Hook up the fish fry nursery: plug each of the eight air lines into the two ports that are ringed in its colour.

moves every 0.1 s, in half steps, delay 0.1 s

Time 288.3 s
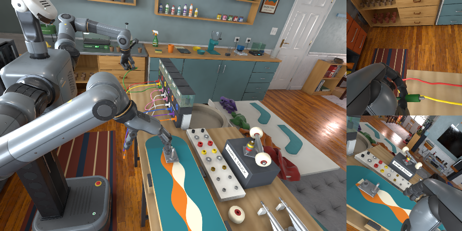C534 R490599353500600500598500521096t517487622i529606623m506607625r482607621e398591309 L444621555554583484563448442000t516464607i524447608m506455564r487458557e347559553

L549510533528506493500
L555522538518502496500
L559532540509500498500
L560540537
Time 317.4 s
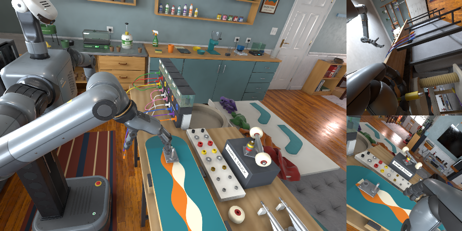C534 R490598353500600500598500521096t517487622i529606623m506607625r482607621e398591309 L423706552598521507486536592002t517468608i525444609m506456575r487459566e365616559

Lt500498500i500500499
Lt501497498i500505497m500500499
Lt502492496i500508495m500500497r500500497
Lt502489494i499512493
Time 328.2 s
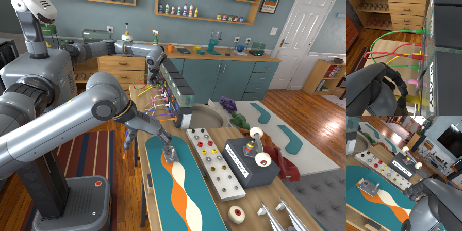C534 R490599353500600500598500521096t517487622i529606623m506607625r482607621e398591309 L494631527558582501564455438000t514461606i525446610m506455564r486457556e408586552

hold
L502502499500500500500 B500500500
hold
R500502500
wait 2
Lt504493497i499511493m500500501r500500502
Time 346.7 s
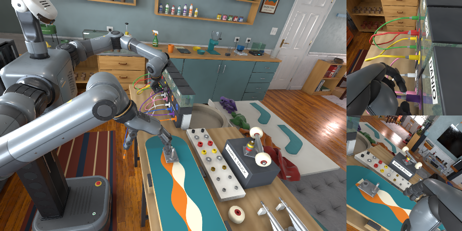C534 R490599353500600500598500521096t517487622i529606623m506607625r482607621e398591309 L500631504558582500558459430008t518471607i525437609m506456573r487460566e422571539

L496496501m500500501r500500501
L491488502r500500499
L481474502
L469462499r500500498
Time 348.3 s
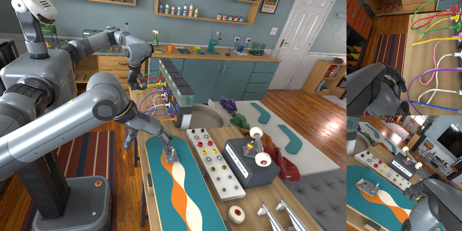C534 R490599353500600500598500521096t517487622i529606623m506607625r482607621e398591309 L469618475549584476567446448007t517470607i525437609m506456575r487460567e417568543

L469530448445494518500
L471530447447494517500
L469530445447494517500
L468530446447494517500e473548521
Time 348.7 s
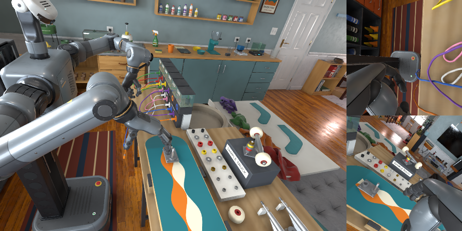C534 R490599353500600500598500521096t517487622i529606623m506607625r482607621e398591309 L461623463540575448577441474007t517470607i525437609m506456575r487460567e413578549

L468530446447494517500
L468532446447494517500
L469534448447494517500
L470538450448492518500
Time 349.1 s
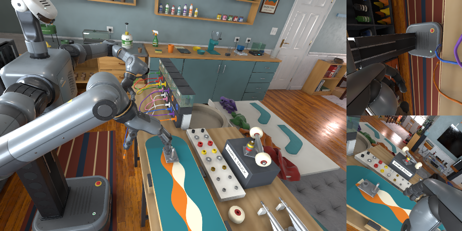C534 R490599353500600500598500521096t517487622i529606623m506607625r482607621e398591309 L454629450535555424585447500007t517470607i525437609m506456575r487460567e407590553

L472546456451486519500
L473554466455480518500
L475568479461474518500
L478578489465468520500
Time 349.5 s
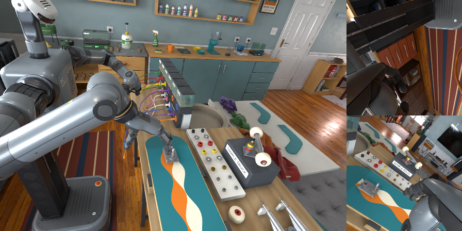C534 R490599353500600500598500521096t517487622i529606623m506607625r482607621e398591309 L448637440537530412590464526007t517470607i525437609m506456575r487460567e399607554

L482586496469464522500
L483592501472462522500
L485596504473460524500
L485596504474460526500
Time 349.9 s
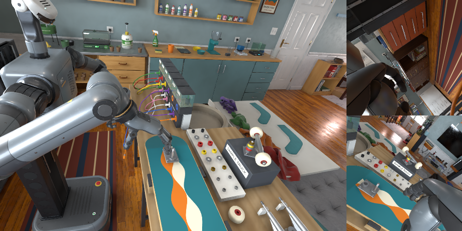C534 R490599353500600500598500521096t517487622i529606623m506607625r482607621e398591309 L444654439556517419583489555007t517470607i525437609m506456575r487460567e381625553

L484594502474460526500
L484594502474460526500
L485594504474460526500
L487590503473460524500
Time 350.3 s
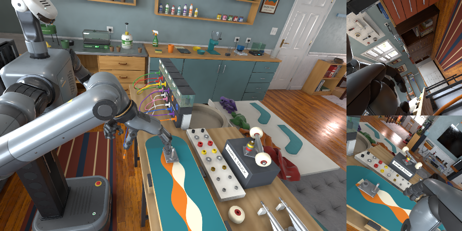C534 R490599353500600500598500521096t517487622i529606623m506607625r482607621e398591309 L442674440575516436562516576007t517470607i525437609m506456575r487460567e360640543

L488582502478464520500
L490570500482468519500
L493548501487478513500
L496530501492488509500
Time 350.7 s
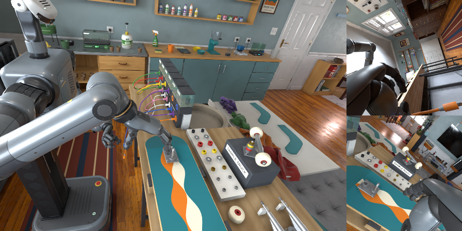C534 R490599353500600500598500521096t517487622i529606623m506607625r482607621e398591309 L440690441586519452539537585007t517470607i525437609m506456575r487460567e344650526

L498516501497494505500
hold
hold
hold
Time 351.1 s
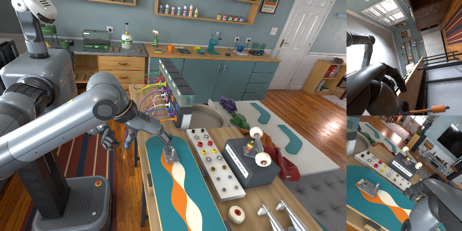C534 R490599353500600500598500521096t517487622i529606623m506607625r482607621e398591309 L439696442589522459529543585007t517470607i525437609m506456575r487460567e341651522

hold
L518516496499500498500t500504500i500497500
L535530493
L539532492
L535528493498500501500
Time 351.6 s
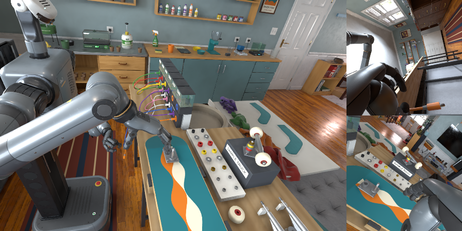C534 R490598353500600500598500521096t517487622i529606623m506607625r482607621e398591309 L443699441589521459529544585011t517473607i526434609m506456575r487460567e345653520

L531524491
L528522490
L524518491500498500500
L519512492
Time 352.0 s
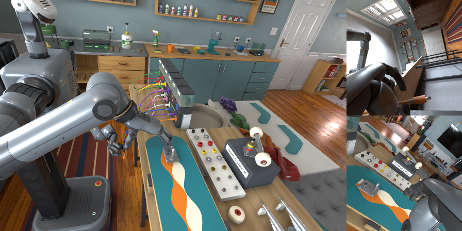C534 R490599353500600500598500521096t517487622i529606623m506607625r482607621e398591309 L449703439589521459529544585013t517474607i526434609m506456575r487460567e352657516

L513508494500500500500
L509506498
hold
hold
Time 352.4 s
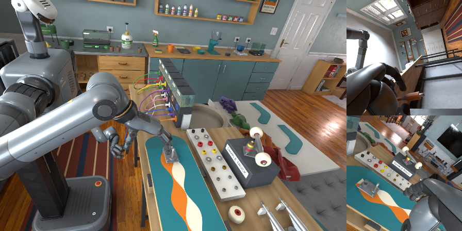C534 R490599353500600500598500521096t517487622i529606623m506607625r482607621e398591309 L453705438589521459529544585013t517474607i526434609m506456575r487460567e355658515

hold
Lt500495500i499505500
hold
Li499505500
Li499505500
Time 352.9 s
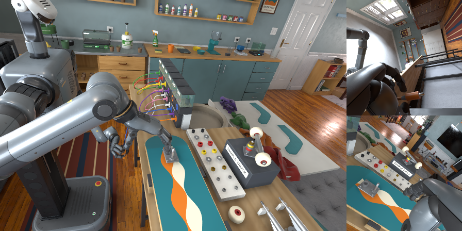C534 R490599353500600500598500521096t517487622i529606623m506607625r482607621e398591309 L453705438589521459529544585008t517471608i525437609m506456575r487460567e355658514

Lt500499500i499505500
Lt500499500i499505500
Lt500497500i499505500
Lt500496500i499505500
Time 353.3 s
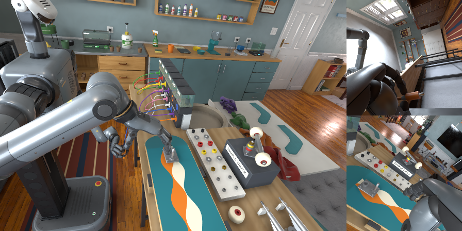C534 R490599353500600500598500521096t517487622i529606623m506607625r482607621e398591309 L453705438589521459529544585002t517469608i525443609m506456575r487460567e355658515

Lt500496500i499505500
Lt501500500i500501500
Lt501495498i500505497m500500499r500500498
Lt501490495i499510493m500500497r500500497
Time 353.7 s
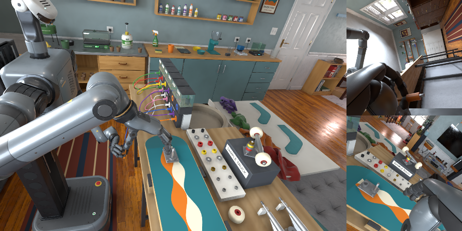C534 R490599353500600500598500521096t517487622i529606623m506607625r482607621e398591309 L453705438589521459529544585000t517467608i524447610m506456575r487460567e355658515

Lt502487494i499512492r500500497
Lm500500497r500500497
Lm500500497r500500497
Lm500500497r500500497
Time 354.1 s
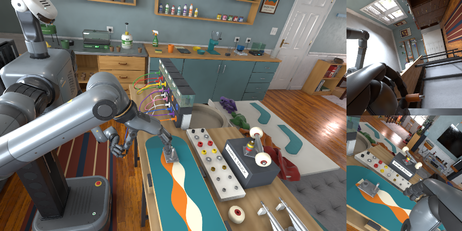C534 R490599353500600500598500521096t517487622i529606623m506607625r482607621e398591309 L453705438589521459529544585000t516465607i524448609m506456572r487459564e355658515

Lm500500497r500500497
Lm500500497r500500497
hold
Lm500500497r500499497
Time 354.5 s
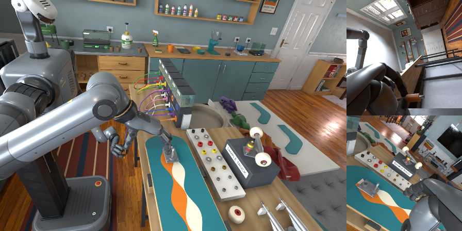C534 R490599353500600500598500521096t517487622i529606623m506607625r482607621e398591309 L453705438589521459529544585000t516465607i524448609m506456568r487459560e355658515

hold
L493486498
L482456494m500499498r500499499
L475430494503504498500
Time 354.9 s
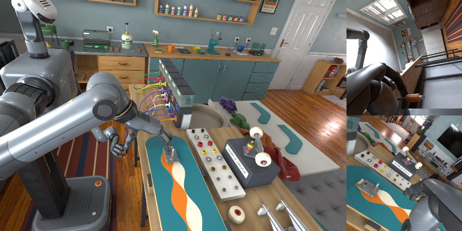C534 R490599353500600500598500521096t517487622i529606623m506607625r482607621e398591309 L453704437589521459529544585000t516465607i524448609m506456565r487459557e354658515

L473416496507512492500e482470561
L477414500513520487500e508464575
L484418502519526482500e533458584
L494422505521534478500
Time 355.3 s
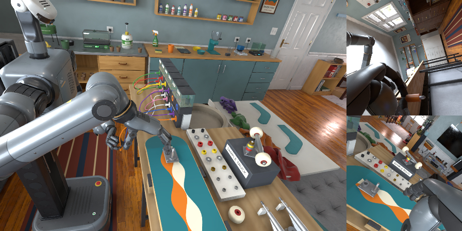C534 R490599353500600500598500521096t517487622i529606623m506607625r482607621e398591309 L447687436586519453538538585000t516465607i524448609m506455564r486458556e351652526

L498426507524540476500
L502428509527542473500
L503428510527542473500
L505428509527542473500
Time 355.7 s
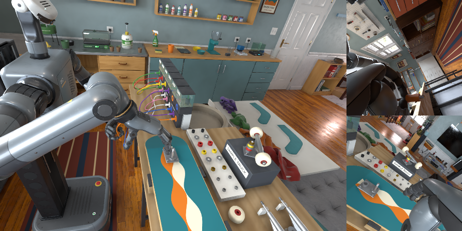C534 R490599353500600500598500521096t517487622i529606623m506607625r482607621e398591309 L446671437576515437561517577000t516465607i524448609m506455564r486458556e367639544

L505426509529544475500
L505426509529542475500
L507428509530540474500
L510432510533538477500
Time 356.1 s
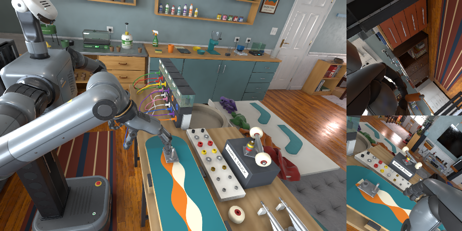C534 R490599353500600500598500521096t517487622i529606623m506607625r482607621e398591309 L446655438556517419583488555000t516465607i524448609m506455564r486458556e385622554

L514438514537534479500
L519446518542528479500
L525454519546520481500
L530460522549514481500
